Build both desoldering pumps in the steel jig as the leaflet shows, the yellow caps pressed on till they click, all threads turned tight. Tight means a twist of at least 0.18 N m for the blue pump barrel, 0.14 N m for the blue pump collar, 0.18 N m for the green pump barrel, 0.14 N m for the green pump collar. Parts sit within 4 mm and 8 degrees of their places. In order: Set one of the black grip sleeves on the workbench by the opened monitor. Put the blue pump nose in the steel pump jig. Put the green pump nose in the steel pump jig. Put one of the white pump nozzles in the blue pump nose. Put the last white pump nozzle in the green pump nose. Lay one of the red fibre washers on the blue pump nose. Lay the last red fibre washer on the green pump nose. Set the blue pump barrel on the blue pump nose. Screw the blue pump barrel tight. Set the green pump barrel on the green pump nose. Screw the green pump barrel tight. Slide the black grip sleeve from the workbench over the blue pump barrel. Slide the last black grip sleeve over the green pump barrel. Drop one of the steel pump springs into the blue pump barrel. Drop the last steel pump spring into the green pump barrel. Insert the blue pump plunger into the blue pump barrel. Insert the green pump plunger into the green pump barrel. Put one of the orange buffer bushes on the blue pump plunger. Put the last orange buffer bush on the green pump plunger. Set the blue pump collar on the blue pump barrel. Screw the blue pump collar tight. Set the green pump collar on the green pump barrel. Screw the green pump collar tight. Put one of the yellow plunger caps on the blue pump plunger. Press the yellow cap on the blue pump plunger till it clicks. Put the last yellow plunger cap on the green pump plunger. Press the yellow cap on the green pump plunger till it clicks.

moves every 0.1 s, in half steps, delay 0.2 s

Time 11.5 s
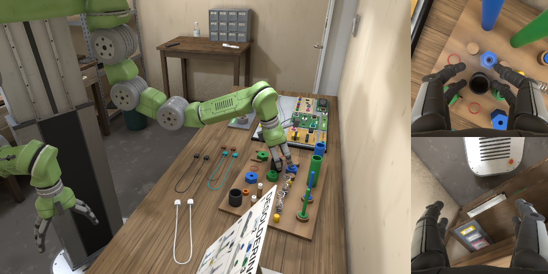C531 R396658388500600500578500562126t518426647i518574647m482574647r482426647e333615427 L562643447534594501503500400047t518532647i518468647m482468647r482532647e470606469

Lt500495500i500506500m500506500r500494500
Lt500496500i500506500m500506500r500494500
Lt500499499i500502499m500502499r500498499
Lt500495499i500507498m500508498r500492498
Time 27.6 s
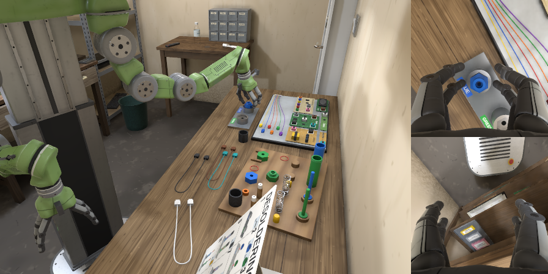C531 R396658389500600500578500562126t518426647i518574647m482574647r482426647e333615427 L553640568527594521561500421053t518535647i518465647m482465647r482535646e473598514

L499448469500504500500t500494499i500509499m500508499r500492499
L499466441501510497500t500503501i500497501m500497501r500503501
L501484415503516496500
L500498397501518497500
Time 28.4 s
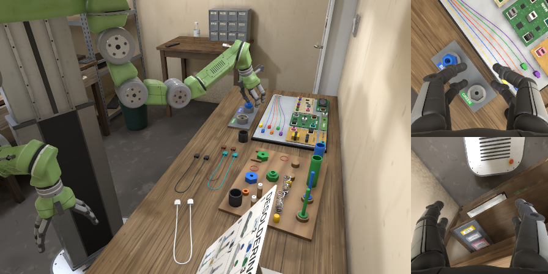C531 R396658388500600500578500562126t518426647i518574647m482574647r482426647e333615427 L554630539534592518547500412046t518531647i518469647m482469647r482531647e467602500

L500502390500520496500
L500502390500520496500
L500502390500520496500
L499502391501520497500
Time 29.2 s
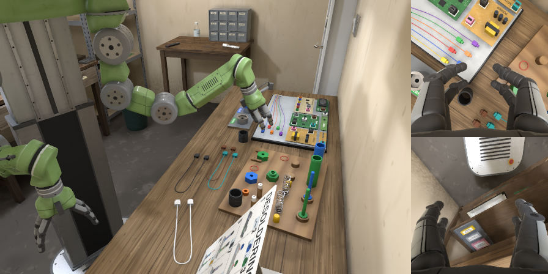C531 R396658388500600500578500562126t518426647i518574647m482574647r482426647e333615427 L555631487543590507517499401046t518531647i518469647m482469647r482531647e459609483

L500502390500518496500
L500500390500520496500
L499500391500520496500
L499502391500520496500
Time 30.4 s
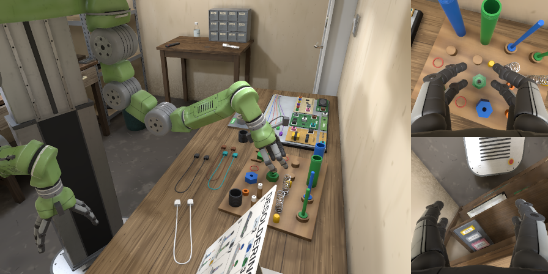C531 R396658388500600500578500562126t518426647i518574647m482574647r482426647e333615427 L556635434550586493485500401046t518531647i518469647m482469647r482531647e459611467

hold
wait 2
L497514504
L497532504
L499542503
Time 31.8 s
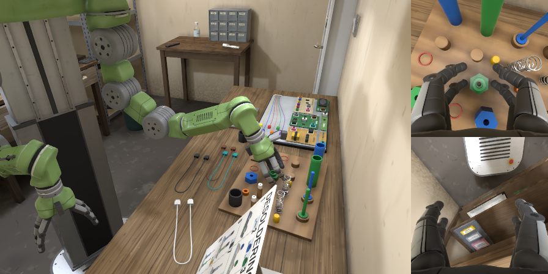C531 R396658388500600500578500562126t518426647i518574647m482574647r482426647e333615427 L556647434550586492485500401045t518531647i518470647m482469647r482531647e457615469

Lt500497500i500503500m500503500r500497500
Lt500492500i500505500m500508500r500492500
Lt500495500i500505500m500510500r500490500
Lt500495500i500505500m500505500r500495500
Lt500495500i500505500m500501500r500499500
Lt500499500i500501500m500502500r500498500
Lt500497499i500505499m500508498r500492498
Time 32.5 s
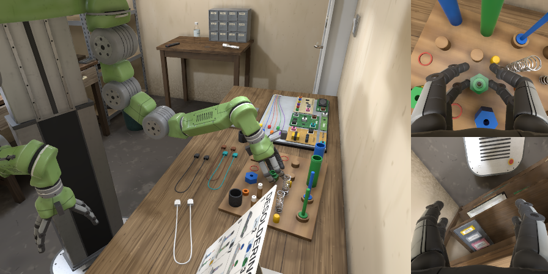C531 R396658388500600500578500562126t518426647i518574647m482574647r482426647e333615427 L556647434550586492485500401031t518523647i518476647m482475647r482525647e457615469

Lt500493497i500511496m500515495r500485495
Lt500488495i500518493m500522492r500478492
hold
L498494501t500495498i500508497
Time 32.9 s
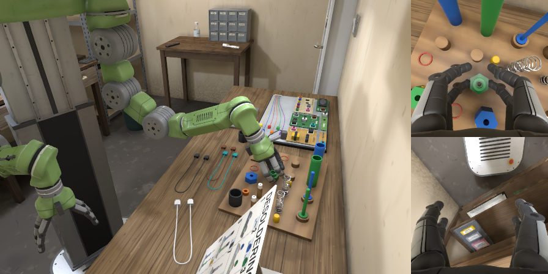C531 R396658388500600500578500562126t518426647i518574647m482574647r482426647e333615427 L556647434550586492485500401019t518518645i518483644m482476646r482524646e457615469

L498482501t500509504i500487505m500503500r500498500
L497466504t500510505i500486507r500497501
L494452517500498500500i500488505m500504500r500496500
L493444536500492500500
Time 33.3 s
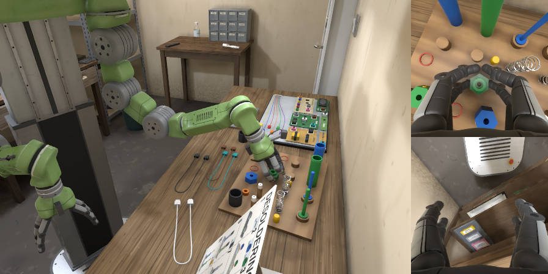C531 R396658388500600500578500562126t518426647i518574647m482574647r482426647e333615427 L556645434550586492485500401013t518516644i518487643m482476647r482524647e457614468

L489452563500484500500m500506499r500494499
L483466585500480500500r500493499
L481476598500478500500m500507499r500493498
L482482604501476502500r500492498
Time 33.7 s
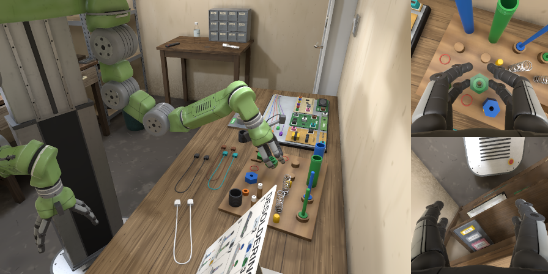C531 R396658388500600500578500562126t518426647i518574647m482574647r482426647e333615427 L553634447551586497495499400025t518521647i518480646m482476647r482524648e456612472

L483486606501474502500m500508498
L481490606500474500500m500509498r500492498
L481494605502476499500m500510497r500491497
L481496605503476501500
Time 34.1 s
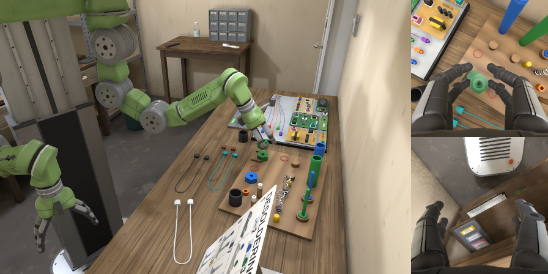C531 R396658388500600500578500562126t518426647i518574647m482574647r482426647e333615427 L550631467550586504511499401025t518521647i518479646m482476648r482524648e451613478

L481496606501474502500m500511497r500490497
L481498606500474500500m500511497
L481500605502476499500r500489497
L481500605503476501500m500512496
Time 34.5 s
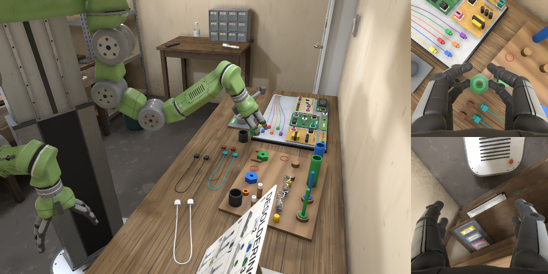C531 R396658388500600500578500562126t518426647i518574647m482574647r482426647e333615427 L546630490548587513529499404025t518521647i518479646m482476647r482524647e448613483

L482500604501474502500r500488496
L482502604500474500500m500513496
L482504604502474499500m500513496r500487496
L481504602502476499500r500486496
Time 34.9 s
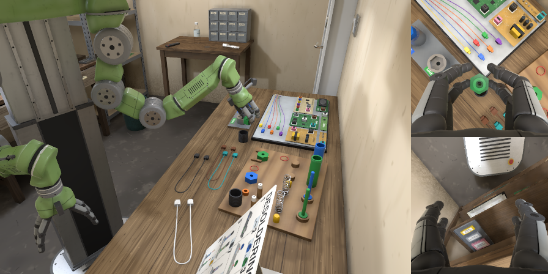C531 R396658388500600500578500562126t518426647i518574647m482574647r482426647e333615427 L543631513545587522546499411025t518521647i518479646m482477647r482524647e448613487

L483508589503480501500m500514496
L487514571501484502500r500485495
L492522543500488500500m500515495
L495528519
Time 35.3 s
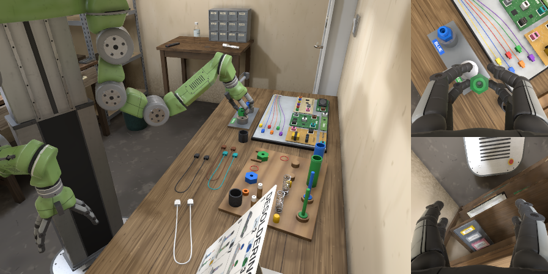C531 R396658389500600500578500562126t518426647i518574647m482574647r482426647e333615427 L539633534541587529559499419025t518521647i518479646m482477647r482524647e450613492

L497520504502498499500m500516495r500484495
hold
L499498498m500517495r500483495
Lm500517494
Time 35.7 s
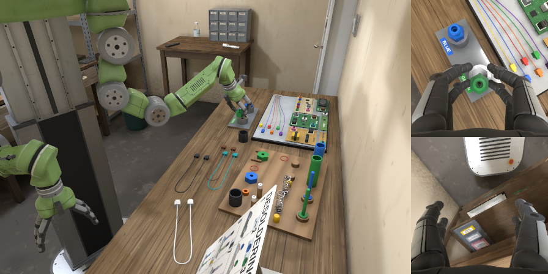C531 R396658388500600500578500562126t518426647i518574647m482574647r482426647e333615427 L539637538540586531563499422025t518521647i518479646m482477647r482523647e449615492

L500498500r500482494
L508500507m500518494
L515502515500498500500
L513506511r500481494
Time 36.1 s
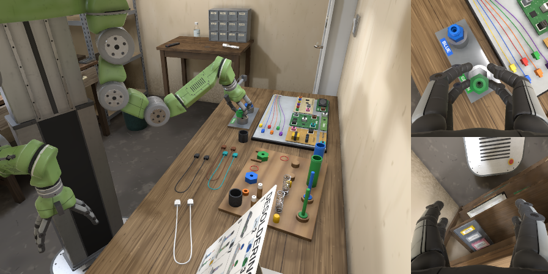C531 R396658388500600500578500562126t518426647i518574647m482574647r482426647e333615427 L539637538540586531563499422025t518521647i518479646m482477647r482523647e450615492

L506508506m500519494
L501506502m500519493r500480493
Lm500520493
Lr500479493
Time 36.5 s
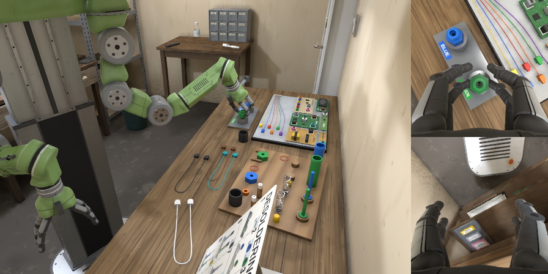C531 R396658389500600500578500562126t518426647i518574647m482574647r482426647e333615427 L542639540539587531563499423025t518521647i518479646m482477647r482523647e451615493

L497498499
Lm500521493
L497502499r500478493
L497504499m500521492
L499506498m500522492r500477492
L499506498500498500500
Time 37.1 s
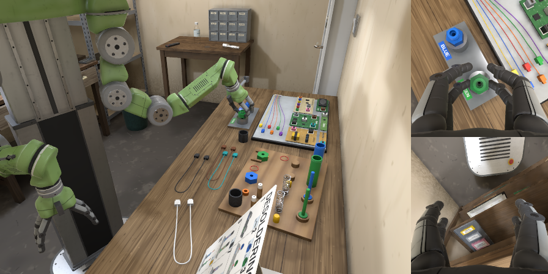C531 R396658388500600500578500562126t518426647i518574647m482574647r482426647e333615427 L541640540539586531563499423025t518521647i518479646m482477647r482523647e451615493

hold
Lm500523492r500476492
Lr500476491
hold
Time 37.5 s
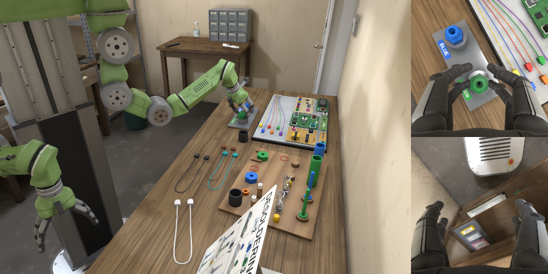C531 R396658388500600500578500562126t518426647i518574647m482574647r482426647e333615427 L542641540539586532564500423026t518521647i518479646m482477647r482523647e451615493

Lt500503500i500497500m500521492r500478492
Lt500508500i500491500m500515493r500484493
Lt500513500i500486500m500508495r500491494
Lt500511500m500506495r500494495
Lm500504497r500496496
Lm500502498r500498498
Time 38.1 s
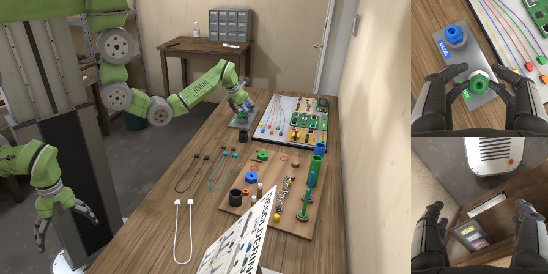C531 R396658388500600500578500562126t518426647i518574647m482574647r482426647e333615427 L542641540539587532564499423049t518533647i518468647m482476645r482524645e451615493

Lm500500499r500500499
Lm500498500r500502500
Lm500497501r500503501
Lm500495501r500505502
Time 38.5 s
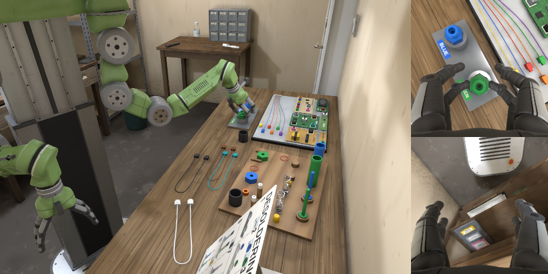C531 R396658388500600500578500562126t518426647i518574647m482574647r482426647e333615427 L542641540539586532564499423054t518535647i518465647m482474644r482526644e451615493

Lm500493502r500507503
Lm500493502r500507502
Lr500505501
Lm500497501r500503500
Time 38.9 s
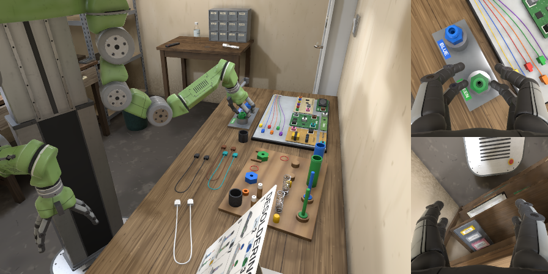C531 R396658388500600500578500562126t518426647i518574647m482574647r482426647e333615427 L542641540539586532564499423054t518535647i518465647m482468646r482532646e451615493

hold
hold
L497474499t500494500i500505500m500506500r500494500
L498450497t500488500i500511500m500512500r500488500
L499444487500504500500t500488500i500512500m500512500r500488500
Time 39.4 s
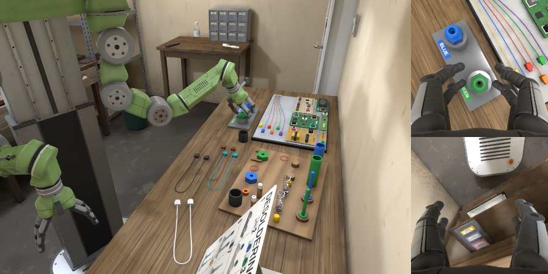C531 R396658388500600500578500562126t518426647i518574647m482574647r482426647e333615427 L541639540539586532564499423052t518534647i518466647m482466647r482534646e451615493

L499452469498508501500t500496500i500508500m500507500r500493500
L496468440499512503500t500489497i500515496m500515496r500486496
L497484412499518503500t500497500i500502500m500502500r500498500
L497494396498522505500t500495498i500506498m500507498r500494498
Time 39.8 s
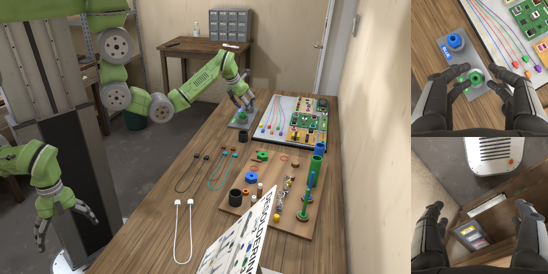C531 R396658389500600500578500562126t518426647i518574647m482574647r482426647e333615427 L541629531540587529558500419021t518519646i518482645m482482645r482518645e453611492

L499496391498522505500t500485494i500521492m500521491r500479492
L499498388498524505500t500501501i500499501m500498501r500502501
L498498389497524504500r500507503
L498496389497524504500
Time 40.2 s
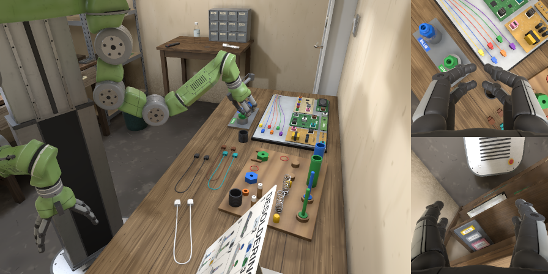C531 R396658388500600500578500562126t518426647i518574647m482574647r482426647e333615427 L541629507541589521543501410007t518513644i518490643m482490644r482511643e450611486

L497498387498524505500
L499498388498524505500
L499498388497524504500
L498496389497524504500
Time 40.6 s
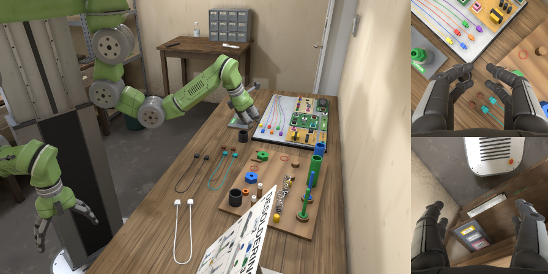C531 R396658388500600500578500562126t518426647i518574647m482574647r482426647e333615427 L541628482541590514527502404022t518519647i518481646m482481647r482519646e449610481

L498496389497522504500
L498496389497522504500
L499496391498524505500
L499496391498524505500
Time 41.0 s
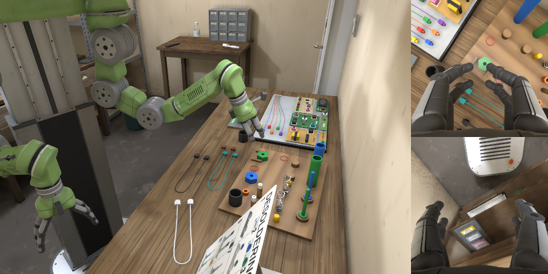C531 R396658388500600500578500562126t518426647i518574647m482574647r482426647e333615427 L541628461541591507513502401022t518520647i518481646m482481647r482520646e451609475

L499496388496524505500
L499498388496524505500
L499498391497524504500
L498496394497524504500
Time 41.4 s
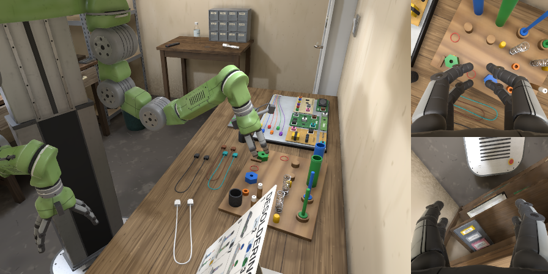C531 R396658388500600500578500562126t518426647i518574647m482574647r482426647e333615427 L541628436537593499495501400022t518520647i518481646m482481647r482520646e457605467

L497496401497522504500
L500496422497516504500
L500496447498512501500
L499496473
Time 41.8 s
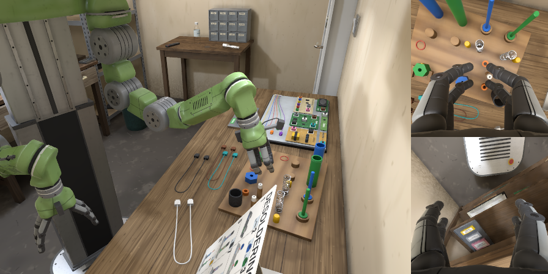C531 R396658388500600500578500562126t518426647i518574647m482574647r482426647e333615427 L541627413533594493479501402022t518520647i518481646m482481647r482520646e462601458

hold
hold
hold
hold
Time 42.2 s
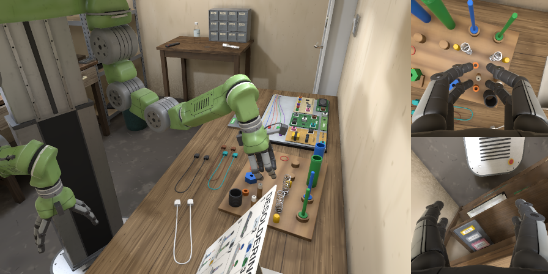C531 R396658388500600500578500562126t518426647i518574647m482574647r482426647e333615427 L541627411534594492477500403022t518520647i518481646m482481647r482520646e463601456

L498500501
hold
L499500503
hold
hold
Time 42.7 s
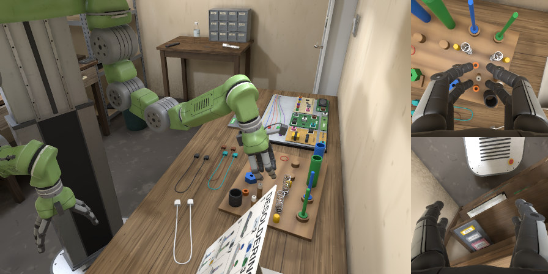C531 R396658388500600500578500562126t518426647i518574647m482574647r482426647e333615427 L541627412534594492477500403022t518520647i518481646m482481647r482520646e463601456

hold
L498516501
L498534501
L499542503
L499540503
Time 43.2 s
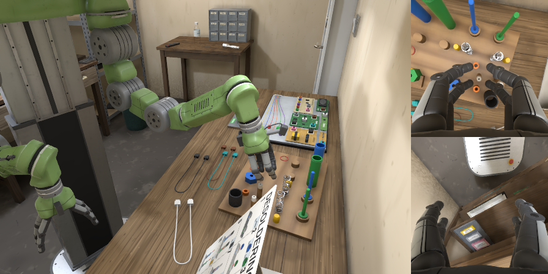C531 R396658388500600500578500562126t518426647i518574647m482574647r482426647e333615427 L541630412533594492477500403022t518520647i518481646m482481647r482520646e462603457

L498532501
L498520501
L498508501
hold
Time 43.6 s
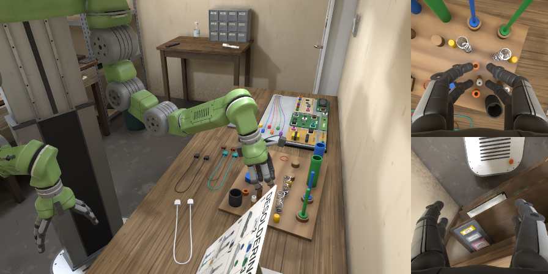C531 R396658388500600500578500562126t518426647i518574647m482574647r482426647e333615427 L541638412533594492477500403022t518520647i518481646m482481647r482520646e461606458

L498498501
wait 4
L498496501
hold
hold
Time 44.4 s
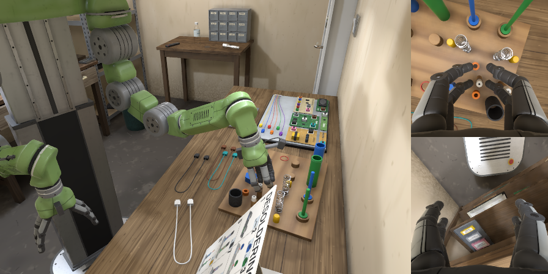C531 R396658388500600500578500562126t518426647i518574647m482574647r482426647e333615427 L541638412534594492477500403022t518520647i518481646m482481647r482520646e461606458

hold
Lt500494500i500504500m500505500r500496500
hold
Lt500494500i500504500m500505500r500496500
Lt500494500i500504500m500505500r500495500
Lt500496500i500504500m500505500
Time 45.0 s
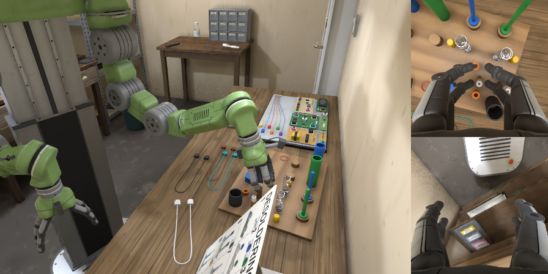C531 R396658388500600500578500562126t518426647i518574647m482574647r482426647e333615427 L541638412534594492477500403014t518514647i518484646m482484647r482517646e461606458

Li500504500r500495500
Lt500498499i500501499m500502499r500498499
Lt500495498i500505498m500507497r500493497
L498490501t500491496i500511495m500513494r500487494
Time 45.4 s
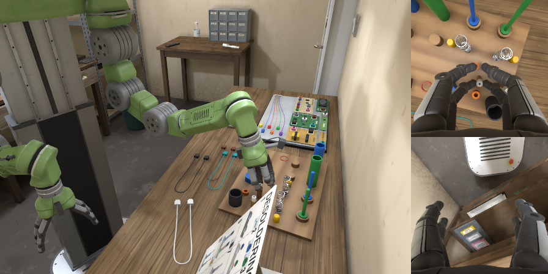C531 R396658388500600500578500562126t518426647i518574647m482574647r482426647e333615427 L541638412534594492477500403005t518510647i518488646m482487647r482514647e461606458

L498474501t500490495i500514494m500517492r500484493
L498450501i500511495
L498424501t500500499i500501500m500507498r500494498
L498412505t500503501i500497501m500504499r500497499
